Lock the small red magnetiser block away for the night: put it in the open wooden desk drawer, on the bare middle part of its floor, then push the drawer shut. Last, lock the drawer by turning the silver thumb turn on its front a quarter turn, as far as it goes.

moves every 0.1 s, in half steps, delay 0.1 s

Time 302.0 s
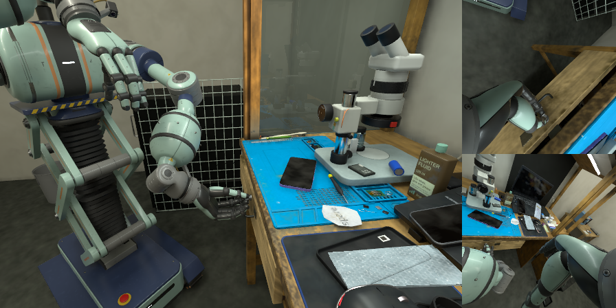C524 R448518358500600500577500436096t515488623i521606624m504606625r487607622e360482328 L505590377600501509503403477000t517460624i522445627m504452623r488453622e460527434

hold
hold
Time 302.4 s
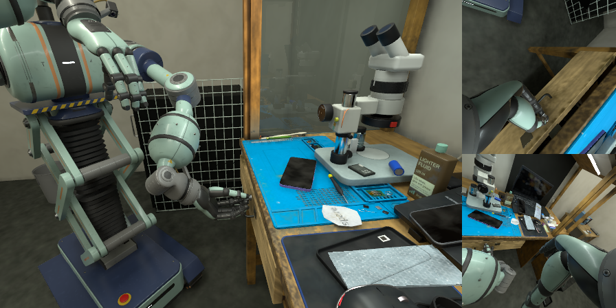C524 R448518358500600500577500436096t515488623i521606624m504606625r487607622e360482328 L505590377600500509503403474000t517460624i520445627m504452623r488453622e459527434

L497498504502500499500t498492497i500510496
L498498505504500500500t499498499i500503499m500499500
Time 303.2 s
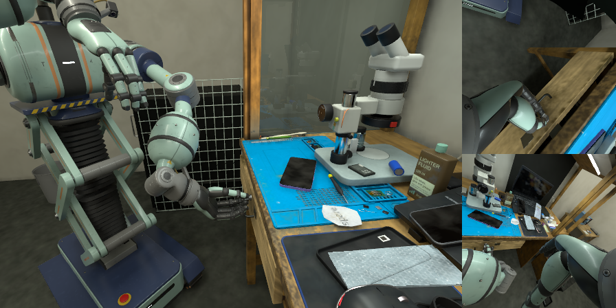C524 R448518358500600500577500436096t515488623i521606624m504606625r487607622e360482328 L504590377600500509503404472001t517463624i520442627m504450624r488451622e459528433

L443498499t498510500i500491499m500486501r500483501e477532492
L431498494t498512500i501491499m500487501r500488500e472538490
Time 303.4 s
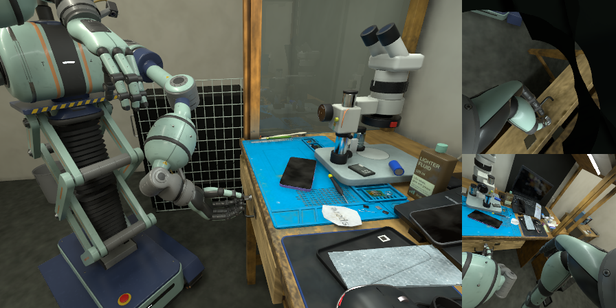C524 R448518358500600500577500436096t515488623i521606624m504606625r487607622e360482328 L499590376600500509503404472011t517467624i520438626m504442624r488446622e458530434

L432500496t499512500i501491499m500488500r500489499e470540491
L444498498t499512500i501490499m500489500r500490499e472534490
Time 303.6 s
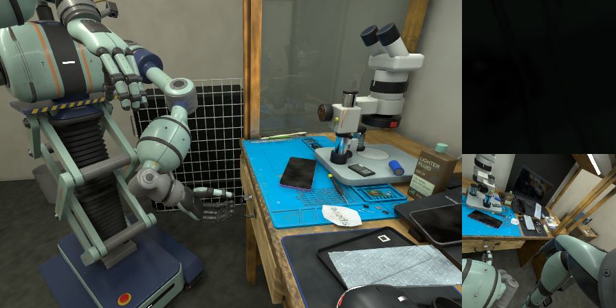C524 R448518358500600500577500436096t515488623i521606624m504606625r487607622e360482328 L493591376600500509503404472022t516472624i520434626m504436625r487437622e457532434

L463496500t500512500i500490500m500489500r500488500e476524493
L478498501t500511500i500489500m500489500r500487500e480518493
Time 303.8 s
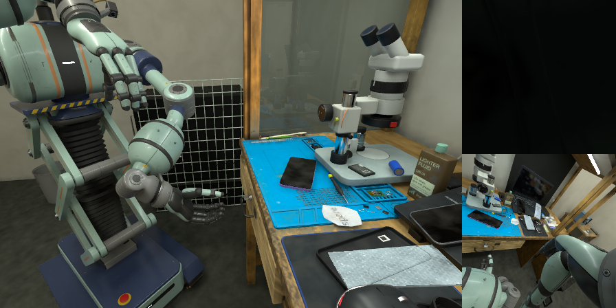C524 R448518358500600500577500436096t515488623i521606624m504606625r487607622e360482328 L487591375600500509503404472036t515480624i521428625m504428625r487432621e455535433

L489498501t500511500i500489500m500489500r500486500e483514493
Lt500511500i500489500m500489500r500486500e487508493
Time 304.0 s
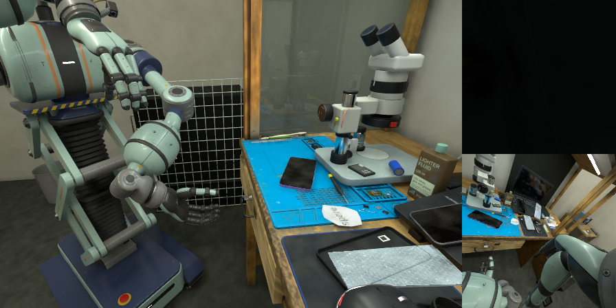C524 R448518358500600500577500436096t515488623i521606624m504606625r487607622e360482328 L485590375600500509503404472050t515487624i521421625m504421625r487423622e454537433

Lt500511500i500490500m500489500r500488500
Lt500509500i500492500m500492500r500491500
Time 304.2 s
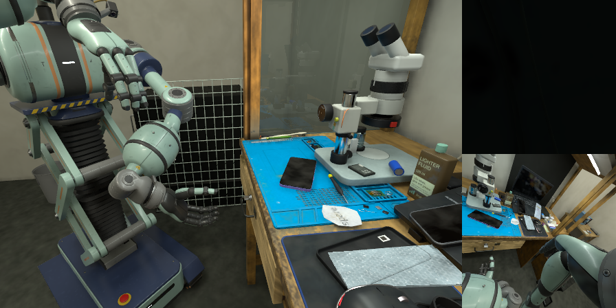C524 R448518358500600500577500436096t515488623i521606624m504606625r487607622e360482328 L485591375600500509503404472064t515494624i521414625m504414625r487414622e454538434

Lt500504500
hold
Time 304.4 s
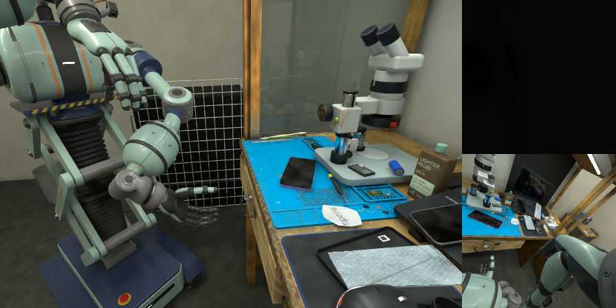C524 R448518358500600500577500436096t515488623i521606624m504606625r487607622e360482328 L485591375600500509503404472077t515500624i521408625m504408625r487407622e454538433

Lt500499500
hold
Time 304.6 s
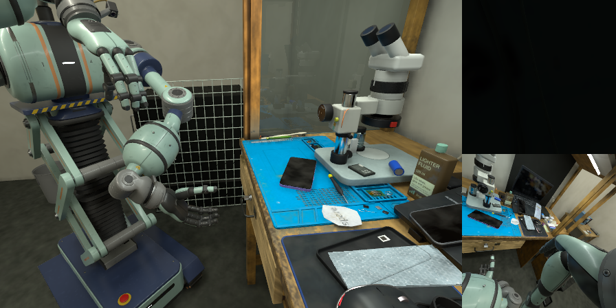C524 R448518358500600500577500436096t515488623i521606624m504606625r487607622e360482328 L485591375600500509503404472080t515501624i521406625m504406625r487405622e454538433

hold
hold
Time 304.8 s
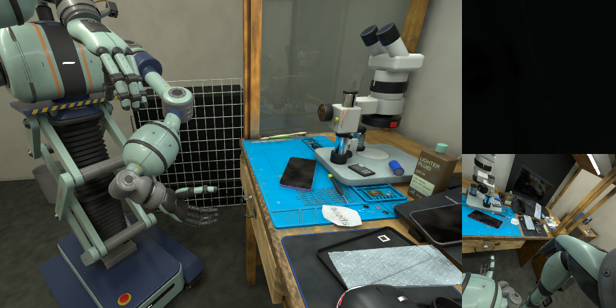C524 R448518358500600500577500436096t515488623i521606624m504606625r487607622e360482328 L485591375600500509503404472080t515501624i521406625m504406625r487405622e454538433

hold
hold
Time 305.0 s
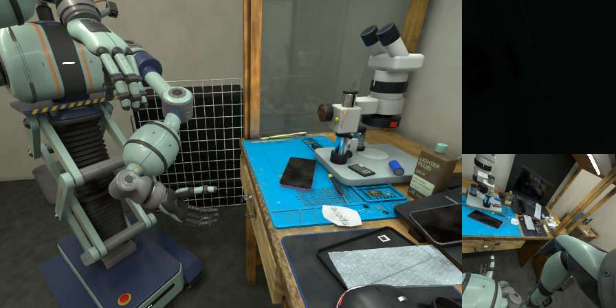C524 R448518358500600500577500436096t515488623i521606624m504606625r487607622e360482328 L485591375600500509503404472079t515501624i521406625m504406625r487405622e454538433

hold
hold
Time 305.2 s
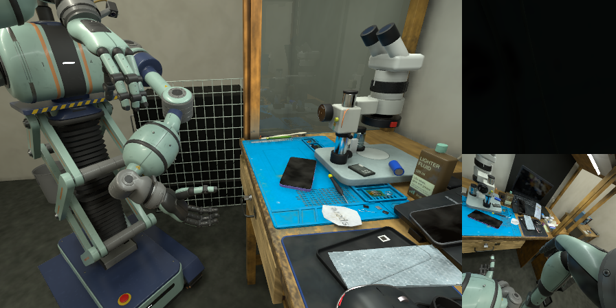C524 R448518358500600500577500436096t515488623i521606624m504606625r487607622e360482328 L485591375600500509503404472079t515501624i521406625m504406625r487405622e454538433

hold
hold
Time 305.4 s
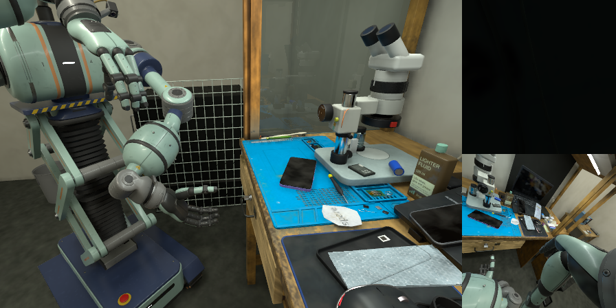C524 R448518358500600500577500436096t515488623i521606624m504606625r487607622e360482328 L485591375600500509503404472079t515501624i521406625m504406625r487405622e454538433

hold
hold
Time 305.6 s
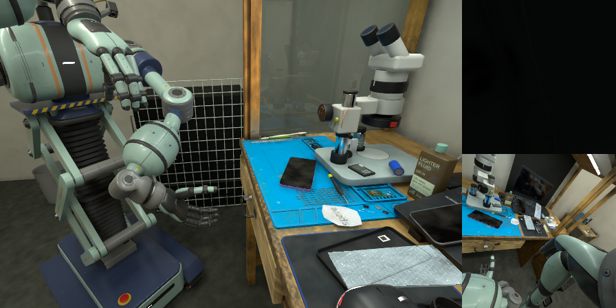C524 R448518358500600500577500436096t515488623i521606624m504606625r487607622e360482328 L485591375600500509503404472079t515501624i521406625m504406625r487405622e454538433

done
